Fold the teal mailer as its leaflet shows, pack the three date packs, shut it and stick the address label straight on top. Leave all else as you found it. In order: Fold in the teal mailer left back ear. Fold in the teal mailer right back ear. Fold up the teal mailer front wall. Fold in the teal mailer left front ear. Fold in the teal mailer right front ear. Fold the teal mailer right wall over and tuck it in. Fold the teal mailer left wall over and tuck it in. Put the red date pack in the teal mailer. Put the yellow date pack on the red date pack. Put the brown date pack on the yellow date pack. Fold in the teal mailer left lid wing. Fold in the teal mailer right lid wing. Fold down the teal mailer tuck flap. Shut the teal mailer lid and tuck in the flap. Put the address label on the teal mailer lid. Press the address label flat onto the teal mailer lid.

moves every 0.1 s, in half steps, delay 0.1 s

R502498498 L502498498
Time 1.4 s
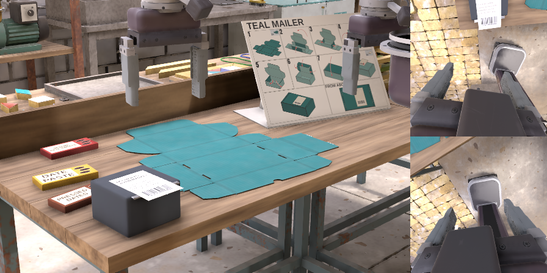C519 R577570521500600500590500543094e611455504 L487562473500600500590500543094e529452456

B504501502
B513503506
B526506511
B538509517
B548512522
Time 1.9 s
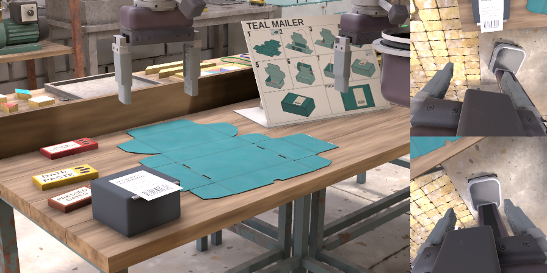C519 R572570524500600500589500545094e606455508 L483562474499600501589500545094e526452458

B555514525
B560515527
B561515528
R504498499 B559514527
B553513524
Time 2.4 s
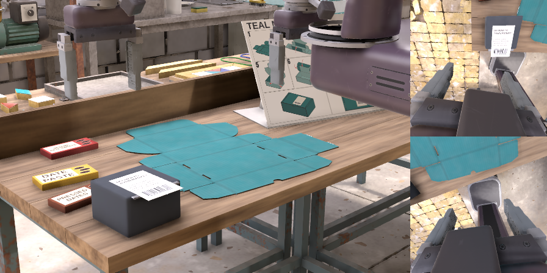C519 R544570544500600500585500553094e582455528 L460563485500600500585500553094e506452472

B546511520
B535509516
B523505511
hold
hold
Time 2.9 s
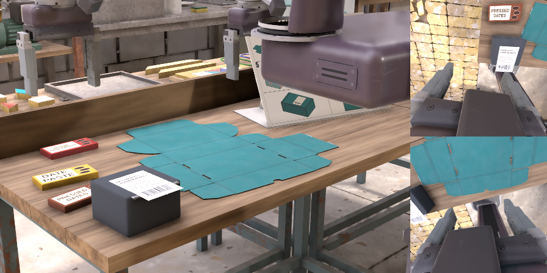C519 R526571554501600500581500558094e563455542 L445563491500600500582500558094e491451481

hold
hold
hold
hold
hold
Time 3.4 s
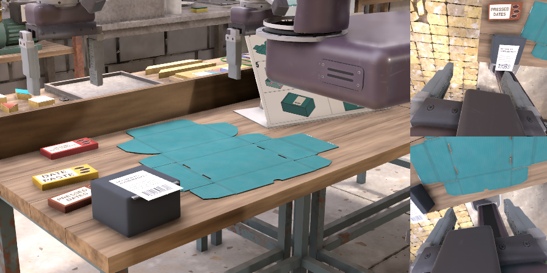C519 R527570554500600500581500558094e562455543 L446562490500600500582500558094e490452481

hold
hold
hold
hold
R498520548500500500477 L516518549500500500484
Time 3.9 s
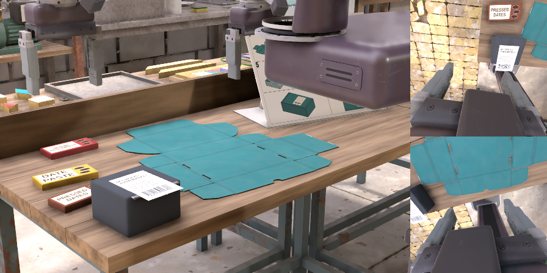C519 R527570554500600500581500558094e562455543 L446562490500600500582500558094e491452481

R498540595500500500460 L530536598500500500469
R500550622500502500467 L538544624
R498550623500502502470 L540544626500500500484
R498550619 L540544622
R499548615504500501477 L541544618502502500484
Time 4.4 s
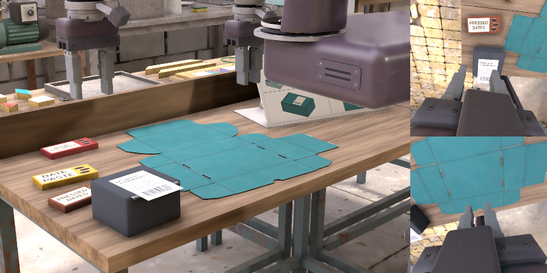C519 R525581579500600498582501557024e559465557 L454572516500600499581501558047e490457495

R499548615504500501500 L541544618
R498546609 L541544620502500500485
R500530573 L540544624
L540544624504500501484
L539542620504502501500
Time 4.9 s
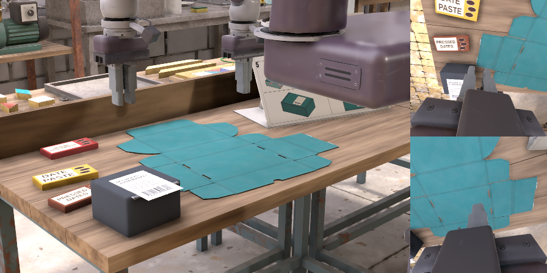C519 R524591603500600499582500557000e558481574 L465585550500600499582501558000e493471519

R503496496 L538540610
L524526573
L511510530
hold
hold
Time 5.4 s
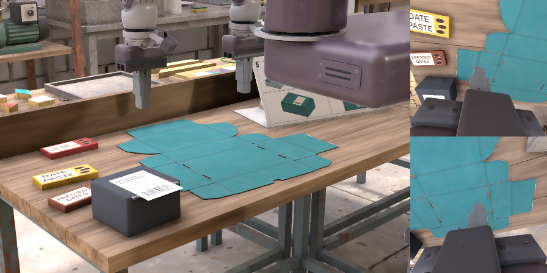C519 R524591603500600500582500557000e559481574 L470591565500600499582501557000e495480529

hold
hold
R502498498
L502496498
R502496498 L502496498
hold
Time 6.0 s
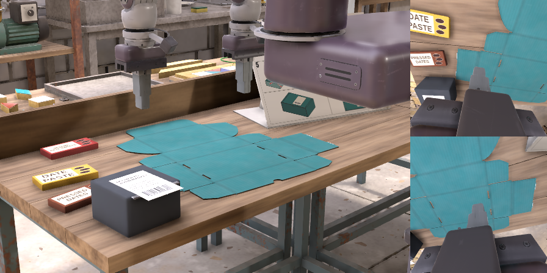C519 R525591603500600500582500557000e559481574 L470591565500600500582500557000e495480528

hold
hold
R488544502 L497532506
R473588506 L492566513498498502500
R464614508 L489588514
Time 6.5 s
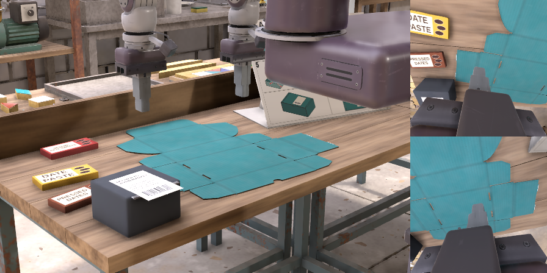C519 R523596603500600500582500557000e558483574 L470595566500600500582500557000e495481529

R464612510 L487586516
R471602505 L489584514499500504500
R478588500 L492582513
R488564500 L494576511
R496544499 L494568509
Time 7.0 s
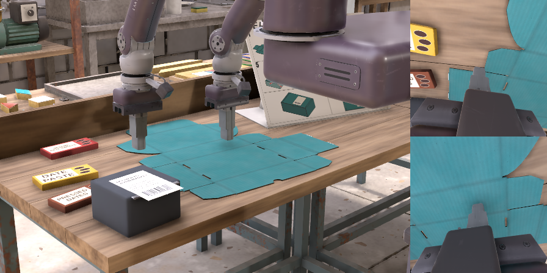C519 R514622605501600500582500557000e552512576 L466617570498600498582503558000e492503535

R500522500 L497552508500500502500
L500538502
L500520502
hold
hold
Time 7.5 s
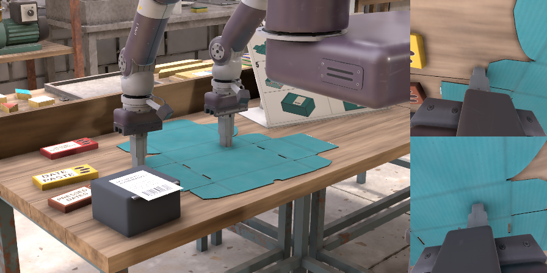C519 R514625605500600500582500557000e552518576 L466627571498600497582503558000e492516536

R500516498 L504504503
R500518498 L507502505
L511500508500498500500
L511498508
L509490506
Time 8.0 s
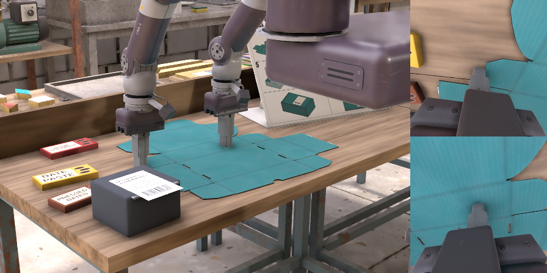C519 R514625605500600500582500557000e552518576 L467627572497600498581504558000e493516536

L507478505
L509466506
L513460508
L520454514
L529452521
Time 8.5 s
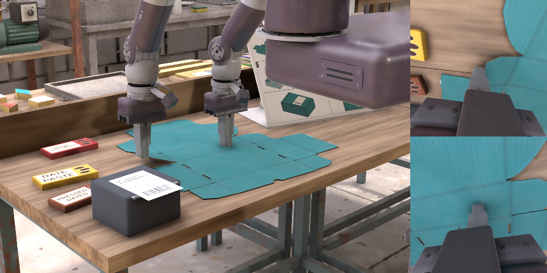C519 R514625605501600500582499557000e552518576 L468620573497600498581504558000e494510537

L538458529
L547466534
L552480539
L556494542
L556512542
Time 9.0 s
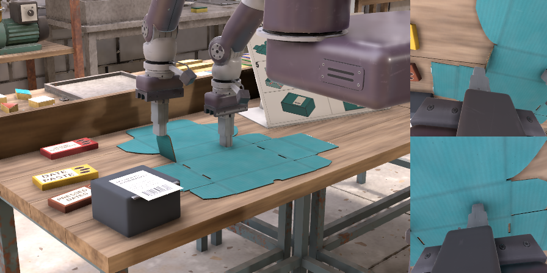C519 R514625605500600500582500557000e552518576 L479610580497600497581504558000e500502540

L550522539
L543532534
L534540528
L523544518
L512542510
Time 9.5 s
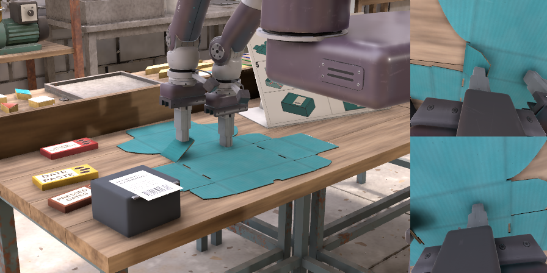C519 R514625605500600500582500557000e552518576 L490618589497600497581504558000e508510545

L506532503
L502520500
L500512500
L498502502
L498470500502500498500
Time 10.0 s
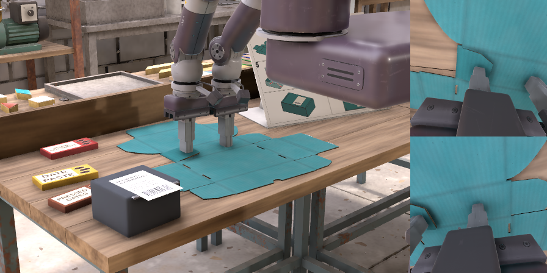C519 R514625605500600500582500557000e552518576 L492624589498600498581503558000e509517545

L500434500
L500414502503500496500
L502418502503500496500
L500446500501500496500
L500478500
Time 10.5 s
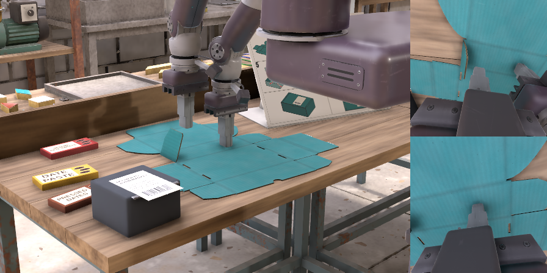C519 R514625605500600500582500557000e552518576 L492608590499600501581500558000e508502544

hold
hold
hold
hold
L498502500
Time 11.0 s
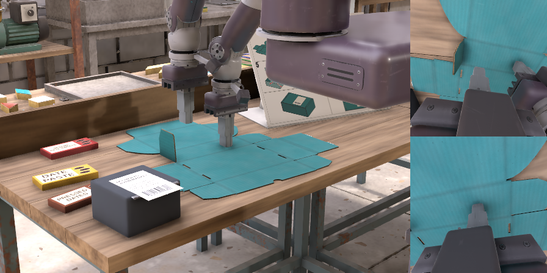C519 R514625605500600500582500557000e552518576 L492607590500600500581500558000e508500544

L498502502
hold
hold
hold
R506492503 L506506499500536500518
R515470509 L513510496500574500536
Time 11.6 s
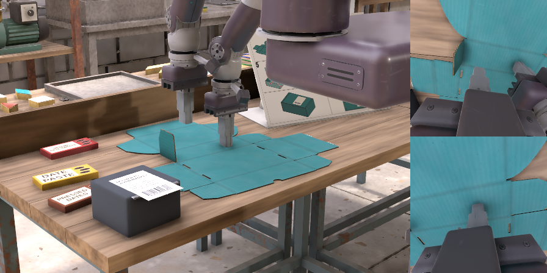C519 R514625605500600500582500557000e552518576 L492607590500600500581500558000e508501544

R534462526 L517512495500592500500
R561468537500498500500 L519508493502592500521
R577480549 L522510491502592500500
R584490555 L521510493500592500518
R583500559 L519512495500592500500
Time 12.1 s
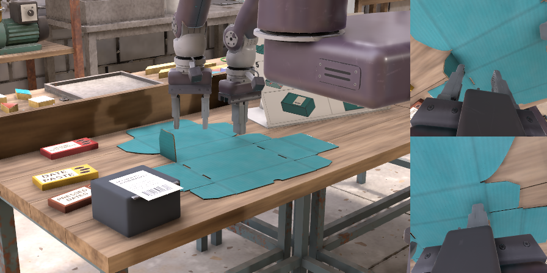C519 R525619613500600500581500558000e557508582 L495610589500600500599500488054e510501544

R580506556501502496500 L517514497500590500513
R564518543503502494500 L515522494500582500500
R544530528505500495500 L511534494500568500500
R522536512 L507554495500542498500
R508530503 L502566498502518498500
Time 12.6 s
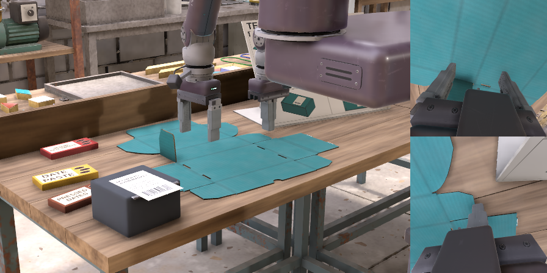C519 R543622625502600501582498558000e567510590 L500616588500600499564500423085e513505545

R500518498 L500560498
L500544498
L500524500
hold
hold
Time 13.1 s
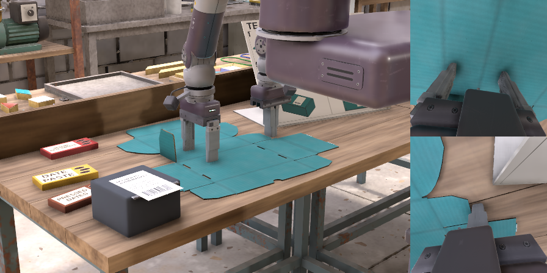C519 R544626626502600502582497558000e567515590 L500626588500600500557500418084e512516546

R497506495 L502518498
R493504493 L504518499
R489502490
R488500490
R491490492
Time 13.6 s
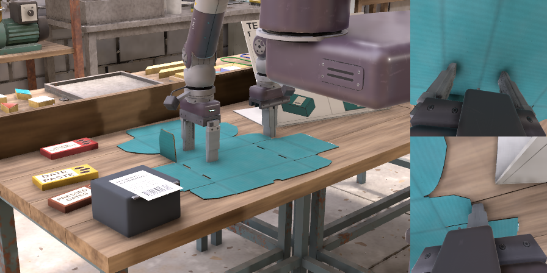C519 R542626625503600502581496558000e567515590 L500626588500600500557500418084e512516546

R495480495
R491468492
R488460490
R480454485
R473454479
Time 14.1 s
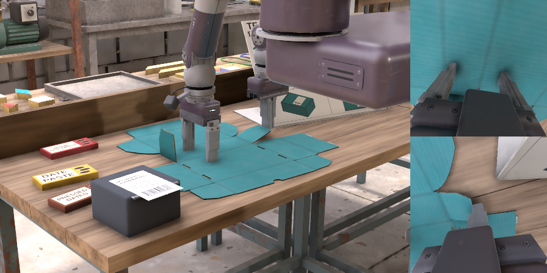C519 R541619624503600503582496558000e566509589 L500626588500600500557500418084e512516546

R462458473
R453466466
R445480462
R442496460
R444510460
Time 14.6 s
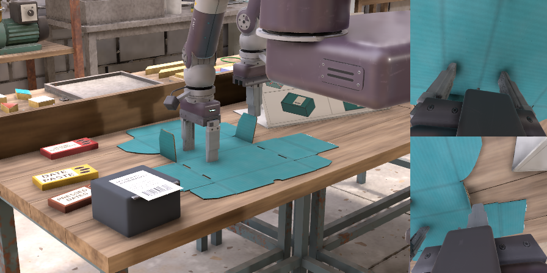C519 R531610617503600502582496558000e561500584 L500626588500600500557500418084e512516546

R447518463
R457532468
R466542476
R478546484
R488542490
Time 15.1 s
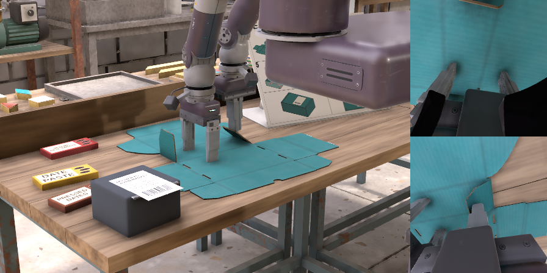C519 R519617608503600502582496558000e554508578 L500626588500600500557500418084e513516546

R495532495
R498520500
R500512502
hold
R502504502
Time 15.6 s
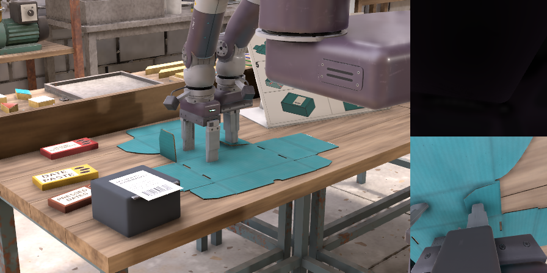C519 R518623607503600502582497558000e553515577 L500626588500600500557500418084e512516546

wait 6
R502498502
R502470502
R500436502498500502500
R498414502497500504500
R500416500497500504500
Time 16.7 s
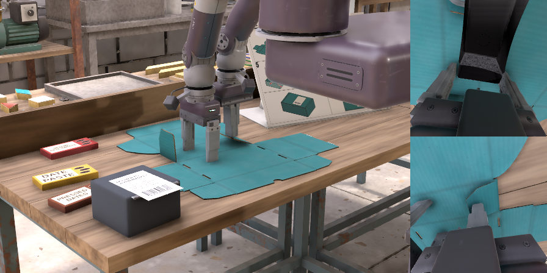C519 R518617607502600501582498558000e553509577 L500626588500600500557500418084e512516546

R500446500
R502478500
R500496502498500500500
R500500502
hold
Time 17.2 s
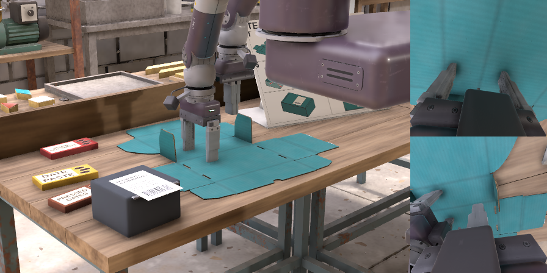C519 R518605607500600500582500558000e554499577 L500626588500600500557500418084e512516546

hold
hold
R500500502
hold
hold
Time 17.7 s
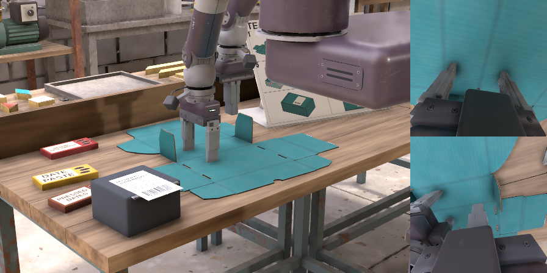C519 R518606607500600500582500558000e554499577 L500626588500600500557500418084e512516546

R502502502
hold
hold
R533496471500474500516 L504520499
R565492442500448500532 L504522499
R577492428500432500500 L504524499
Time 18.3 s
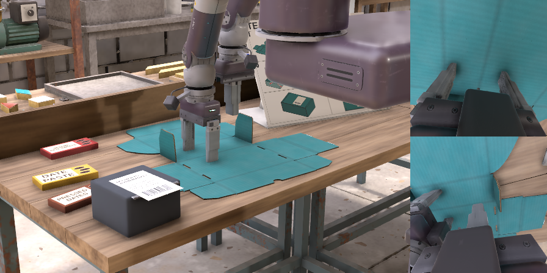C519 R520606606500600500578500563005e555497577 L500626588500600500557500418084e513515546

R569498428500428500515
R551506425500422498500 L504526499
R535512423502416498515 L504528499
R525516421504412499500
R523518421504410499514
